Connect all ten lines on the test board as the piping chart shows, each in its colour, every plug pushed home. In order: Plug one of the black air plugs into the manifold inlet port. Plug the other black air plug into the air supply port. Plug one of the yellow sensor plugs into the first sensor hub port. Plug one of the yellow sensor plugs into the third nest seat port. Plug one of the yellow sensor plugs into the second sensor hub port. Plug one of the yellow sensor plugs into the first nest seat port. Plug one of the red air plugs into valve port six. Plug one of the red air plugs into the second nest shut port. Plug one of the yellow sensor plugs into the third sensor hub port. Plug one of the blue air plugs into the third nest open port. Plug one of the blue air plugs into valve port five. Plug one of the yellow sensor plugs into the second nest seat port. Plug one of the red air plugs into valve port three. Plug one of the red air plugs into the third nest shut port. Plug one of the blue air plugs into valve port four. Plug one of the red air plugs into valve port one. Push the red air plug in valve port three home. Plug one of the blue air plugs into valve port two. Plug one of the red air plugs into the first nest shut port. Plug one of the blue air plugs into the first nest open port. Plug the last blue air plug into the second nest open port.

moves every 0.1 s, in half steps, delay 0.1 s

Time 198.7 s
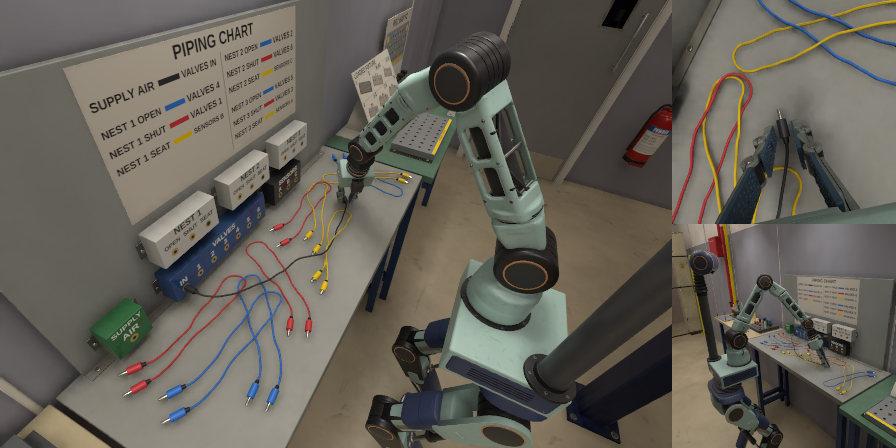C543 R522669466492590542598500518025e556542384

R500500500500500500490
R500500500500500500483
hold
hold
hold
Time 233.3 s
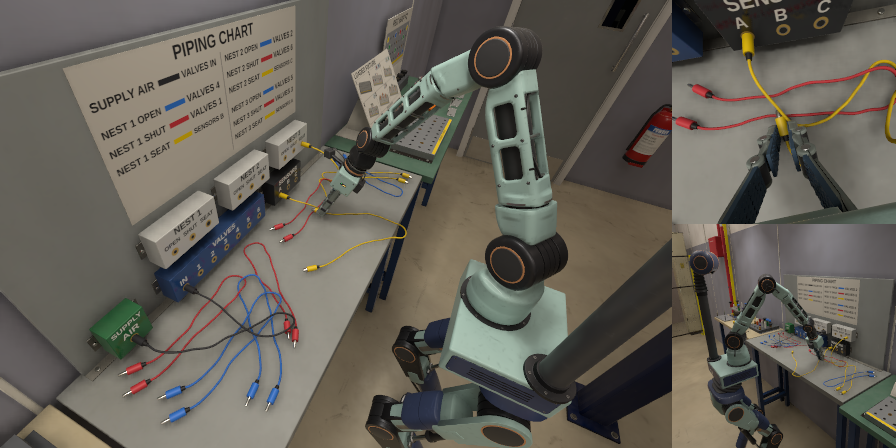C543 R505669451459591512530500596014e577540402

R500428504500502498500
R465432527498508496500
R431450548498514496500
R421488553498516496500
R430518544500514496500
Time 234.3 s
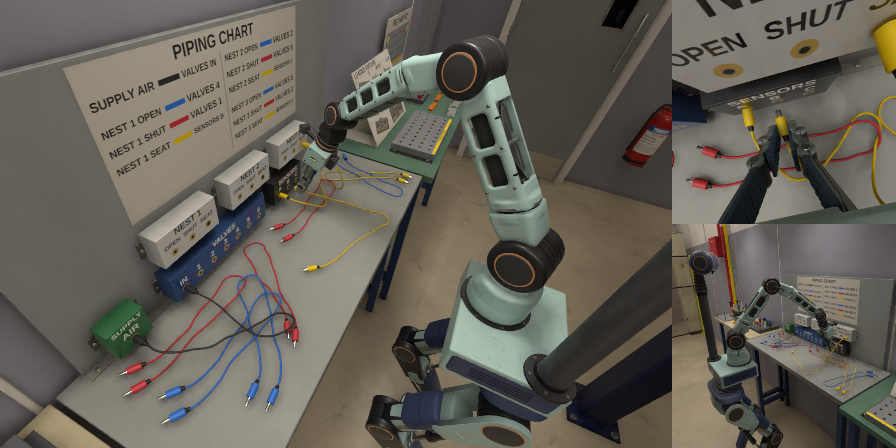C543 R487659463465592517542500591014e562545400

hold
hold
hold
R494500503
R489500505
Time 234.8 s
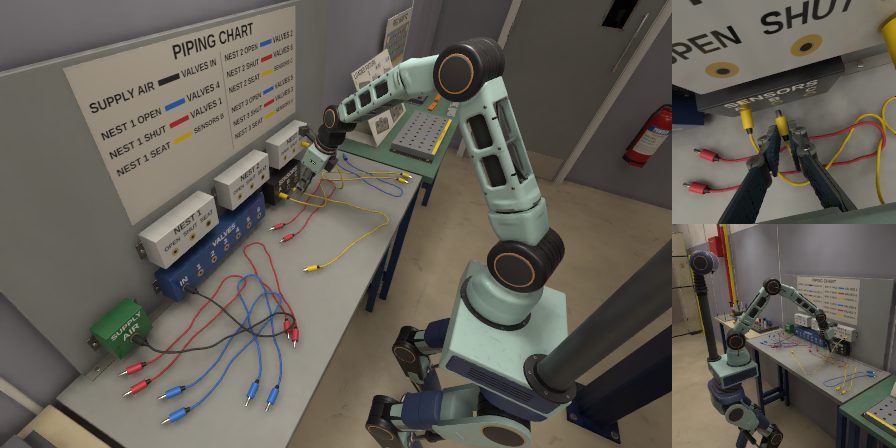C543 R487660464465592517542500591014e562546400

R487500505
R489500505500500502500
R489500505
R489500505
R486500505
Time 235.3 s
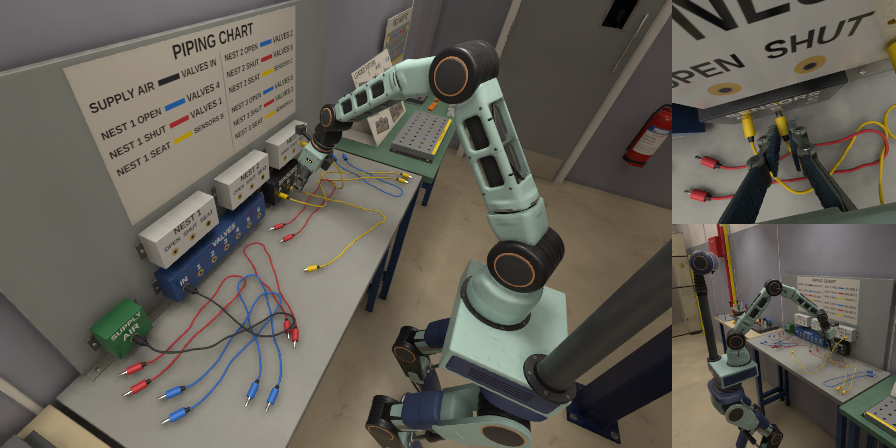C543 R484660465464592517542500591014e560548401

R479500508
R475500512
R471500513
R469498513
R469496513
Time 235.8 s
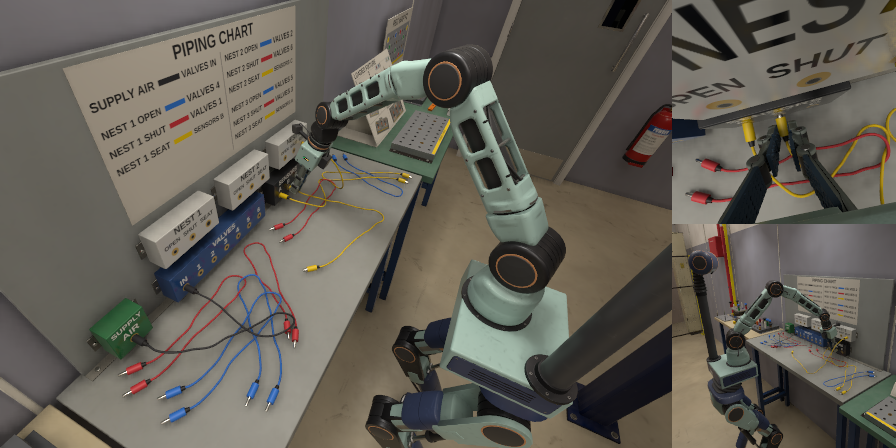C543 R482661466467593515542501591014e558550402

hold
hold
R487498505
R498498500
R502498498
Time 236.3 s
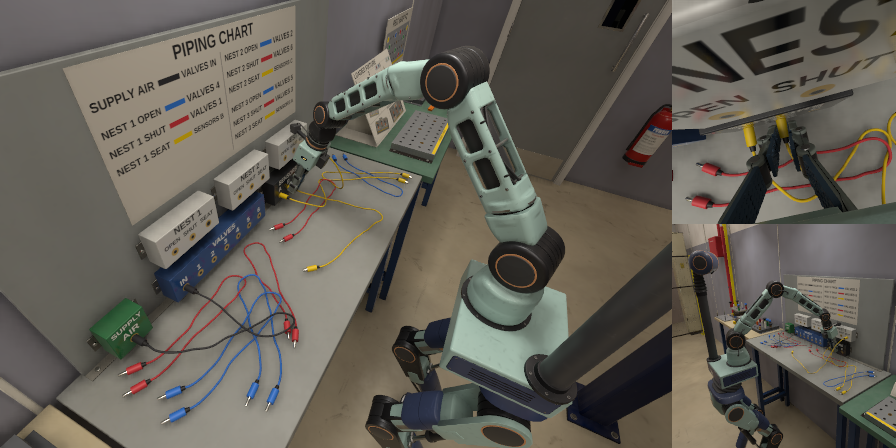C543 R481661466466593515542501591014e558550402

R504496496
R506496497
hold
hold
R506498497498500498511
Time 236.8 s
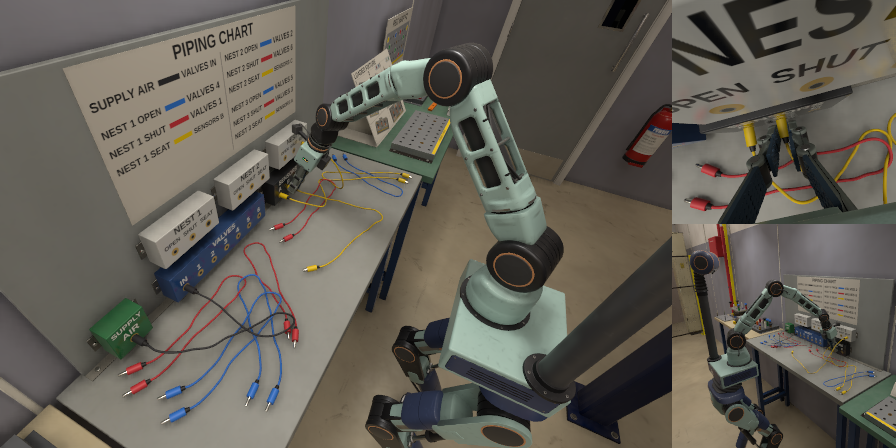C543 R481661466464592517542500591014e559549402

hold
hold
R500498500
R502494498
R510480497
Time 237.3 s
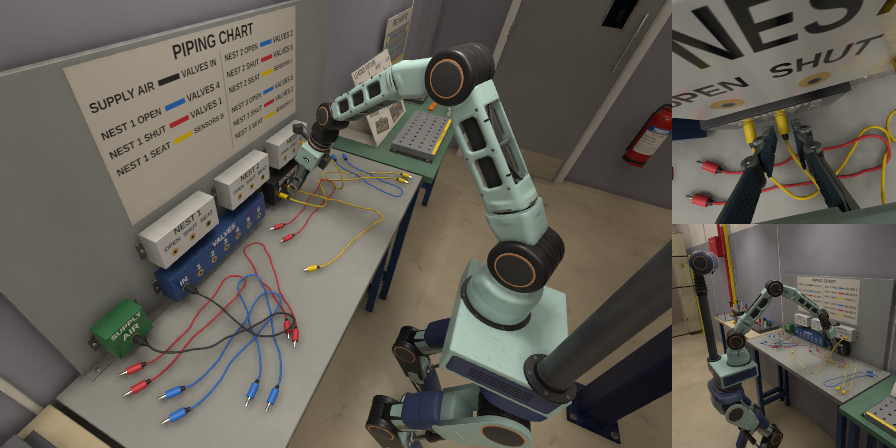C543 R482660466465592516542500591025e559549402

R521460490
R534440481500498500500
R544428464500492500500
R549428444500484502500
R547442424500476502500
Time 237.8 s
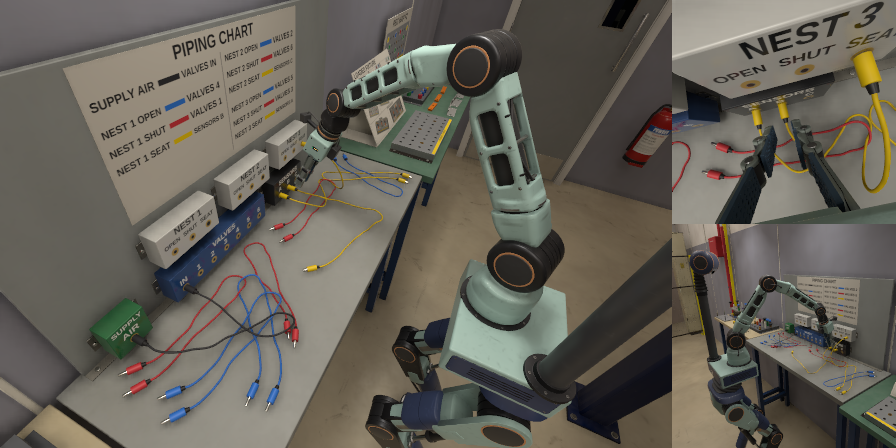C543 R489648461464592516540500592025e568540395

R541460405500468500500
R534480391500462500500
R529498386498460500500
R521514381498458500500
R515526381498456502500
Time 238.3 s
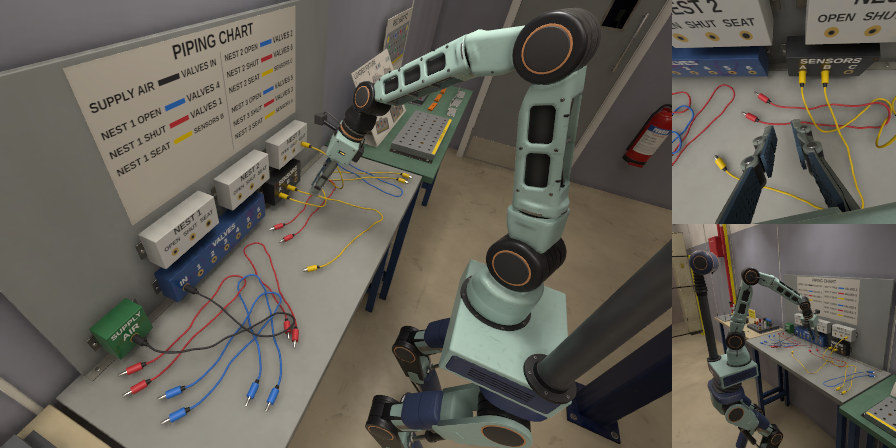C543 R500638435459591505511499599025e584530380

R511534387498458502500
R508540396498464500500
R503544406498468500500
R501542426498474502500
R501536442498480500500
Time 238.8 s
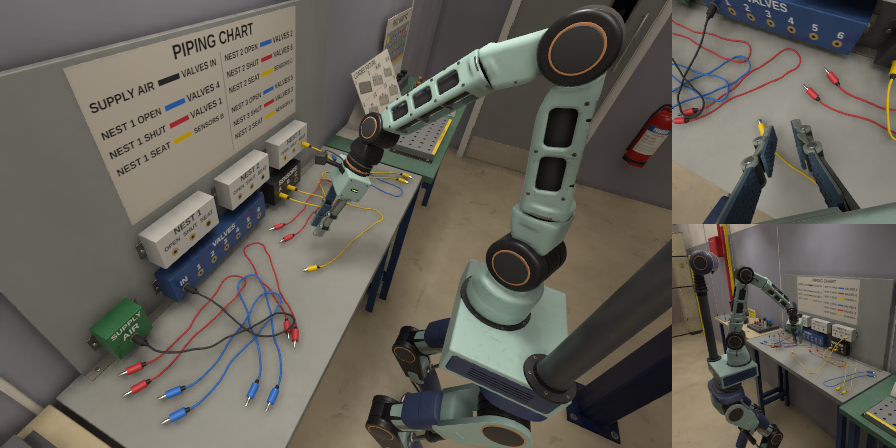C543 R502648405459591490475499597025e587528375

R500530460498488500500
R500524474498494500500
R501518486
R499510494
R500506498
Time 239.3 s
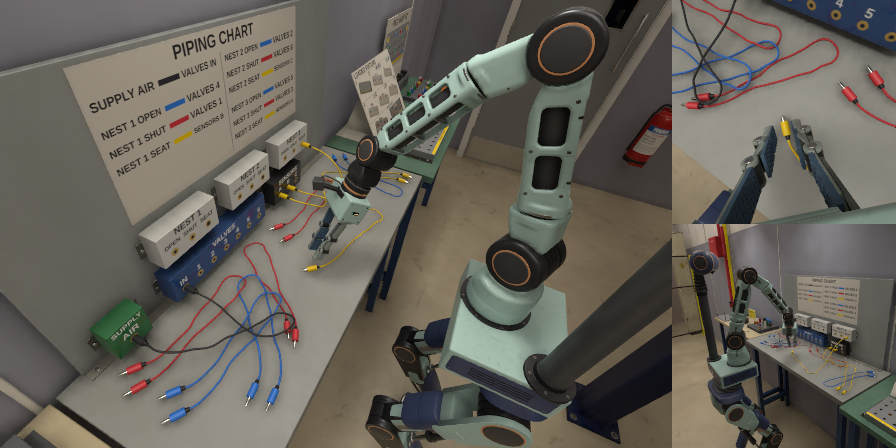C543 R502656395460590485465500594025e584529378

hold
hold
hold
R498518500502500500500
R496536498
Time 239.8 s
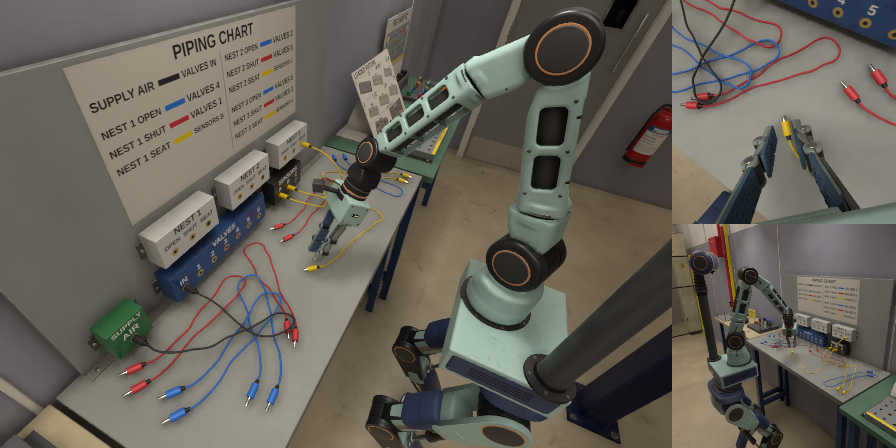C543 R502656395460590485465500594025e584529378

R496542498
R498540500
R500532500
R502524500
R500516500
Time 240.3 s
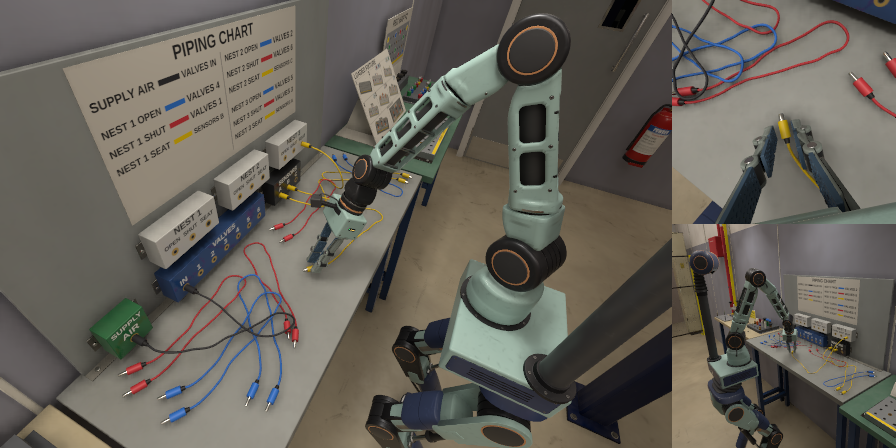C543 R501667394460591485465500594025e578533386

R500510500
hold
R500502500
Re496500496
R500500500500500500475
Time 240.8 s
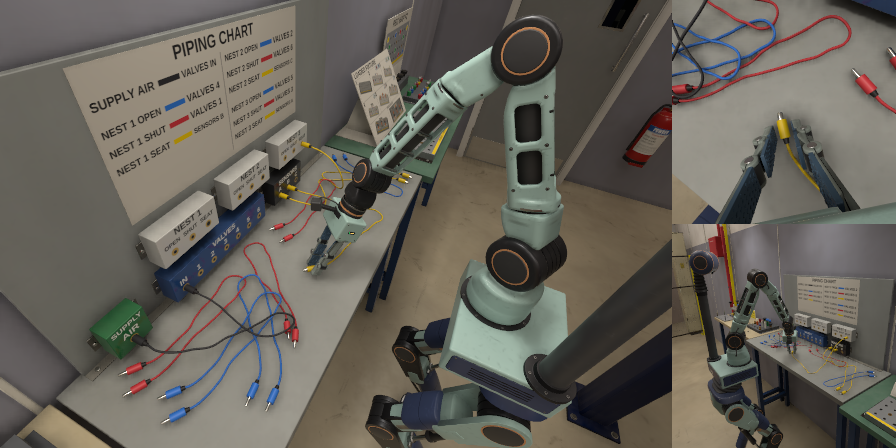C543 R502669394460591486465499594025e577534388

hold
hold
hold
hold
hold
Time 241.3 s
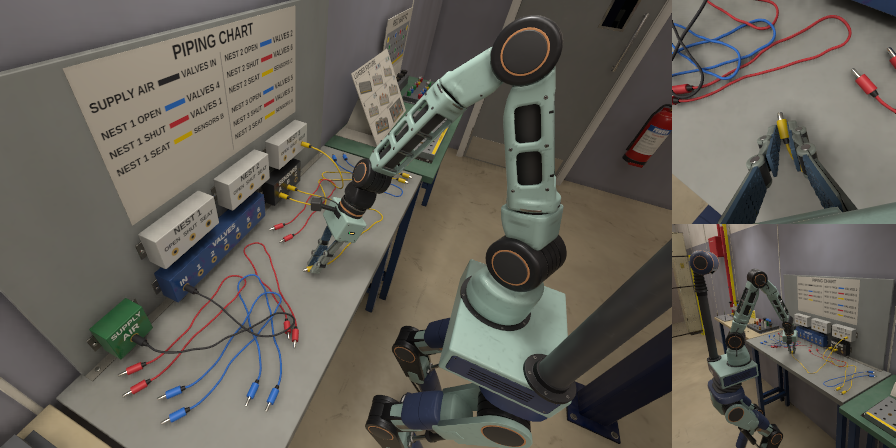C543 R501669394460591486465499594014e577534388

hold
hold
R502486500
R506466503
R510440503
R506420503500502500500
